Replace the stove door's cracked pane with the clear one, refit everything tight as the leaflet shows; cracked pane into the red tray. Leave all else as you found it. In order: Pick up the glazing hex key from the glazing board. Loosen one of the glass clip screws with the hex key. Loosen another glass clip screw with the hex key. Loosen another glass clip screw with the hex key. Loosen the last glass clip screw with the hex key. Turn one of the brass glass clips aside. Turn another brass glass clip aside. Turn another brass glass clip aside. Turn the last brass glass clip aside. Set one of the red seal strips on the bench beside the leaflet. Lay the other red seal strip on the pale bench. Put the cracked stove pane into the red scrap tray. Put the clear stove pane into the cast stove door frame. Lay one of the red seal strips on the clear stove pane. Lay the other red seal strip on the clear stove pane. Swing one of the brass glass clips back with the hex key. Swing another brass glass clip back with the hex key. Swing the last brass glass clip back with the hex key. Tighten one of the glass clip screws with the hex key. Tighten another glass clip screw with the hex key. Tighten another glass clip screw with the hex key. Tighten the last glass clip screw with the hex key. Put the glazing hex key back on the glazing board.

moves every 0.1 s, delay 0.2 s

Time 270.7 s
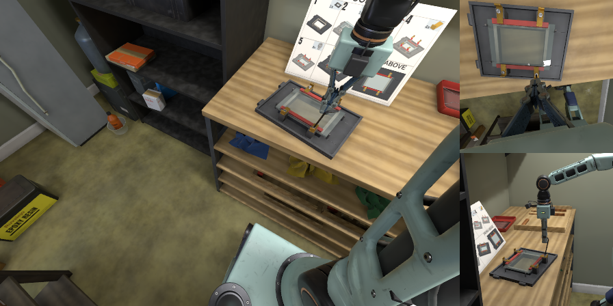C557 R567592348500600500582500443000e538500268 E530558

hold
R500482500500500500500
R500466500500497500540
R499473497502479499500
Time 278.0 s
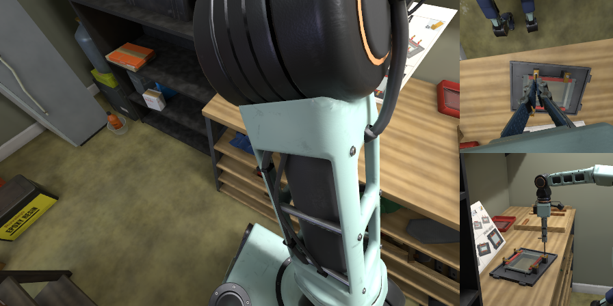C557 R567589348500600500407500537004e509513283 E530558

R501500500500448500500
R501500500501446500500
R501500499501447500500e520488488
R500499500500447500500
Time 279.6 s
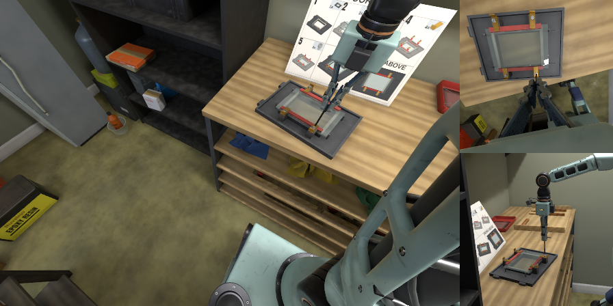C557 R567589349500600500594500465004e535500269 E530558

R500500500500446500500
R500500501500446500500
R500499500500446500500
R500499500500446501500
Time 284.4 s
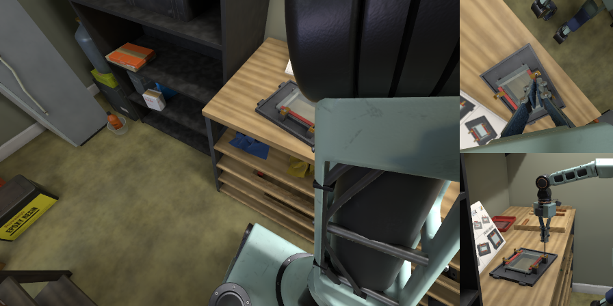C557 R567592348500600501414501448004e518506276 E530558

R500501500499546500500
R500501500499546500500e478517516
R500500501499547500500
R500500501499543500500
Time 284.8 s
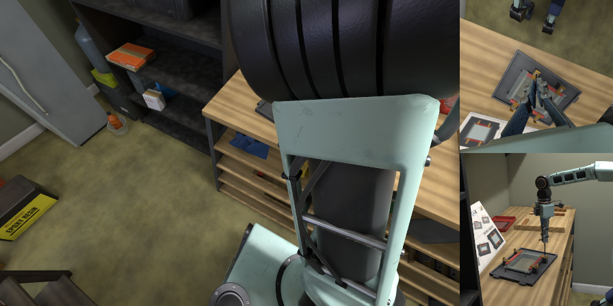C557 R567592348499600501400499509004e511511281 E530558

R499500501499527499500
hold
hold
hold
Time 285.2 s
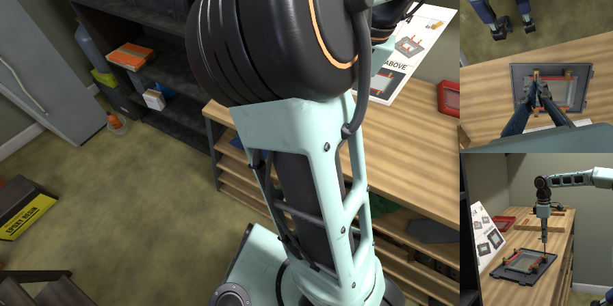C557 R567592348500600500412501548004e506516286 E530558

R500495500
R501492499501497501500
R501493499501479501500
R500498499500460500500
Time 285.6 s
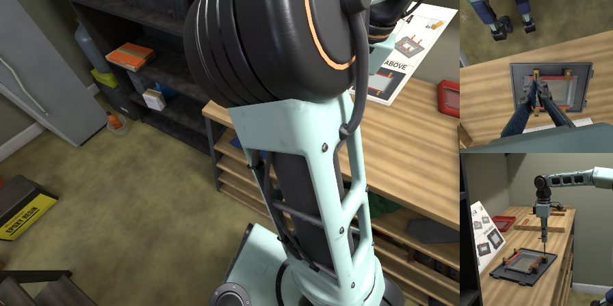C557 R567590348500600500412500547004e506515285 E530558

R499500500500452499500
R500500500500450500500
R501500500500451500500
R501500500501455500500
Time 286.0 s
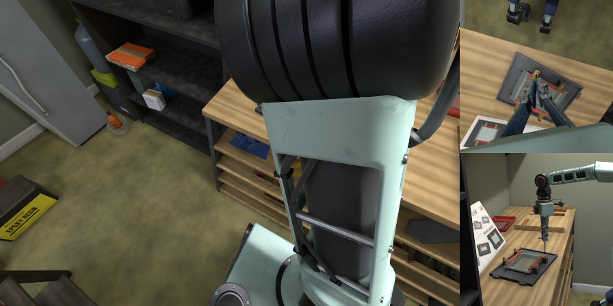C557 R567589348500600500402500482004e514508279 E530558

R500500499501471500500
hold
R500500500
R500500500500500500500
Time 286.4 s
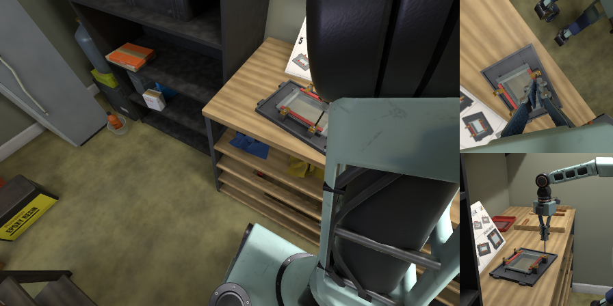C557 R567589348500600501419500442004e520505275 E530558

hold
hold
R499502500
R499504500
R500506500
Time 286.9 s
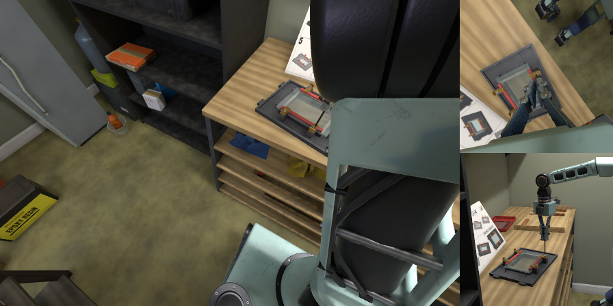C557 R567589348500600501419500442004e520505275 E530558

R500506501500501500500
R500503501500507500500
R500501501499515500500
R500500501499523500500e488507508
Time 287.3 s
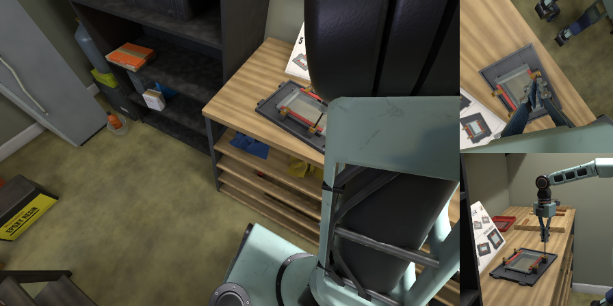C557 R567592348500600500418500443004e519505276 E530558

R500500500500528500500
R500500500500531500500
R500500500500529500500
R499500500500518499500
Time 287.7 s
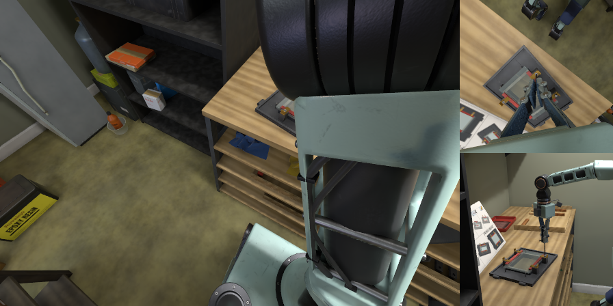C557 R567592348500600500403500476004e514508279 E530558

hold
R499500500499502501500
hold
hold
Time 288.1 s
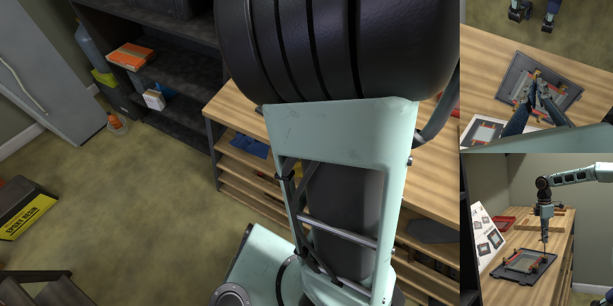C557 R567592348501600501400501497004e512510280 E530558

R499500499500488501500
R499500499500477501500
R500500500500482501500
hold
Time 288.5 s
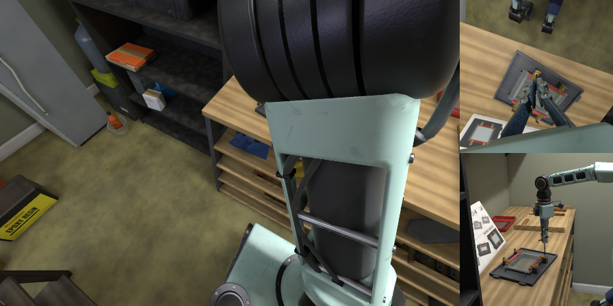C557 R567592348501600500401501485004e514508279 E530558

hold
hold
R500490500
R500482501500496500500e501498498
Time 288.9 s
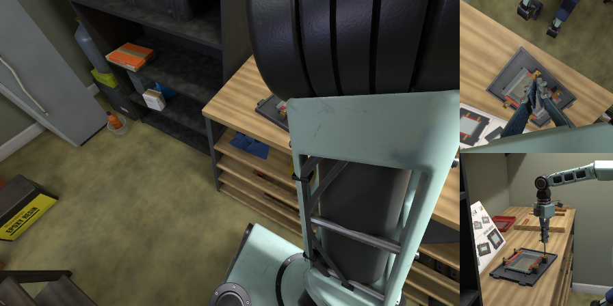C557 R567592348500600500403500475004e515508279 E530558

R501486508500477500500
R503497517500457500500
R504501520500448500500
R504499520501447501500
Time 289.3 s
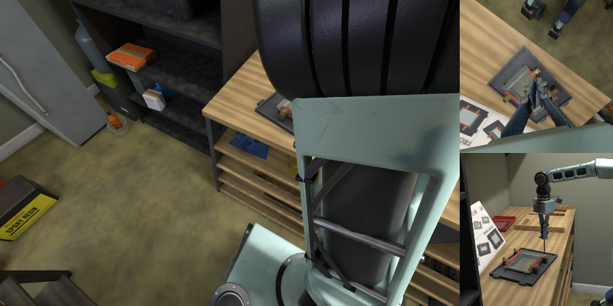C557 R567587351500600500412500452004e519507280 E530558

R503499521501446500500e514503512
R504500521501445500500e512504513
R503500521501446500500e513504513
R504500521501445501500e514505513
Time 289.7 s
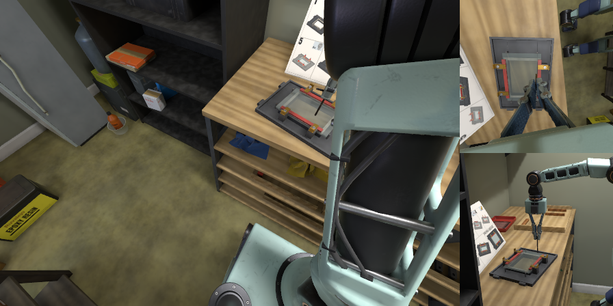C557 R569587360500600499473499404004e526508285 E530558

R504500521501445501500e514506513
R503500520501446500500e513507513
R503500519501447500500
R503500520501446500500
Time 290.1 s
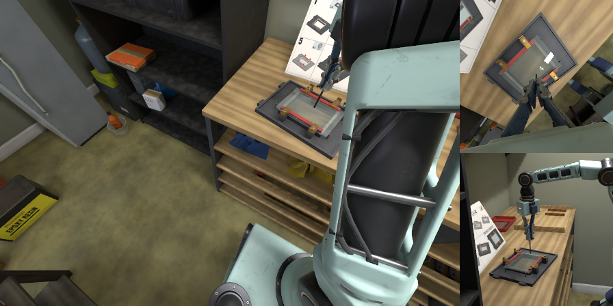C557 R570587369500600500553500415004e532511291 E530558

R504500521501445500500
R503500521500446500500
R503500522500445500500
R503501520501446500500e512512516
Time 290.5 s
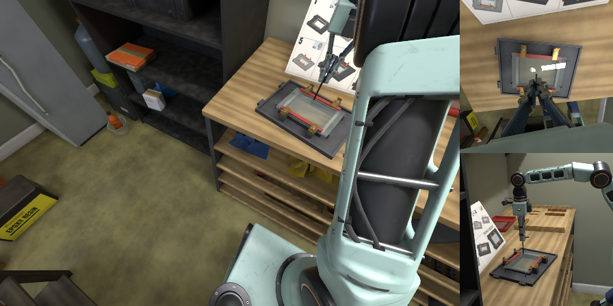C557 R572587378500600500598500480004e539515298 E530558

R504500520501446501500e512513515
R504500520501445501500
R504500521501445500500
R503500521501445500500
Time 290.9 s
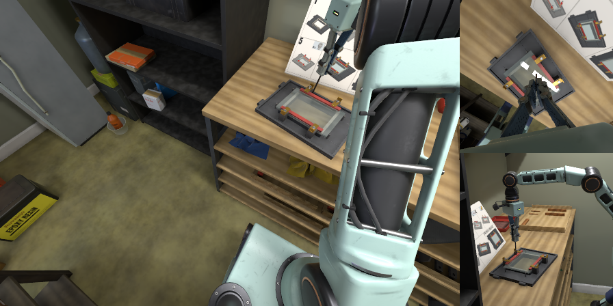C557 R573587387500600500582500558004e545521305 E530558

R503500522500445500500
R503502520500450500500
R502505512501468500500
R501506503501488500500
